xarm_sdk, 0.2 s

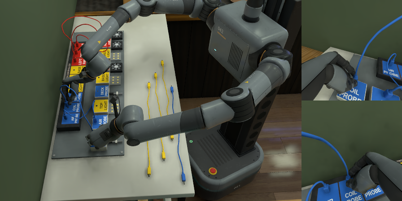R 795 -172 72, 46 33 -82, 51 -86 -6, 0, tips 17 38 124, 25 60 127, 6 46 121, -14 44 56. L 760 49 70, 7 -59 -80, -97 -23 9, 0, tips 17 -38 123, 25 -60 126, 6 -46 121, -14 -43 56. Base. Camera 896 770 1040, -31 -60 -74, -89 46 0
right.set_servo_cartesian([795.1, -172.2, 72.0, -175.7, -34.5, 28.2])
right.set_gripper_position(0)
right.move_thumb(16.7, 38.3, 123.7)
right.move_index(24.6, 60.1, 126.9)
right.move_middle(5.6, 46.4, 120.9)
right.move_ring(-13.6, 43.7, 56.2)
left.set_servo_cartesian([760.4, 49.5, 70.4, 173.4, -36.2, -72.5])
left.set_gripper_position(0)
left.move_thumb(16.7, -38.4, 123.2)
left.move_index(24.7, -60.4, 126.0)
left.move_middle(5.6, -46.4, 121.2)
left.move_ring(-13.6, -43.1, 55.9)
base.move(0.0, 0.0, 0.0)

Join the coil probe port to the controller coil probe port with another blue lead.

right.set_servo_cartesian([795.2, -172.0, 66.2, -175.6, -34.3, 28.2])
right.move_thumb(23.7, 65.3, 112.2)
right.move_index(22.6, 35.6, 117.4)
right.move_middle(5.6, 41.9, 118.4)
right.move_ring(-13.6, 42.7, 56.2)
left.set_servo_cartesian([761.0, 49.4, 66.3, 173.3, -36.0, -72.5])
left.move_thumb(21.4, -57.3, 115.5)
left.move_index(22.7, -42.2, 119.0)
left.move_middle(5.6, -44.2, 119.9)
left.move_ring(-13.5, -43.2, 56.2)
